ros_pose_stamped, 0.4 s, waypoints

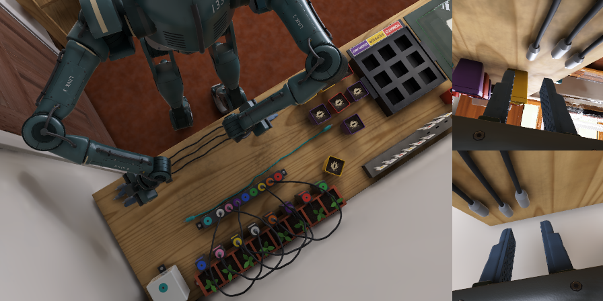R 468 -383 52, 16 -75 -64, 98 21 0, 30. L 352 173 52, -17 74 -65, -98 -21 1, 30. Base. Camera 563 -92 1040, -13 7 -99, 34 94 2
right_pose: {position: {x: 0.4680, y: -0.3825, z: 0.0523}, orientation: {x: 0.568, y: 0.704, z: -0.269, w: 0.330}}
right_gripper: {position: 0.0299}
left_pose: {position: {x: 0.3523, y: 0.1731, z: 0.0518}, orientation: {x: -0.708, y: 0.570, z: 0.327, w: 0.259}}
left_gripper: {position: 0.0300}
base: {forward: 0.0000, left: 0.0000, turn_left: 0.000}

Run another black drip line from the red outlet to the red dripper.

right_pose: {position: {x: 0.4701, y: -0.3802, z: 0.0389}, orientation: {x: 0.569, y: 0.705, z: -0.269, w: 0.329}}
right_gripper: {position: 0.0189}
left_pose: {position: {x: 0.3525, y: 0.1769, z: 0.0375}, orientation: {x: -0.707, y: 0.573, z: 0.322, w: 0.262}}
left_gripper: {position: 0.0190}
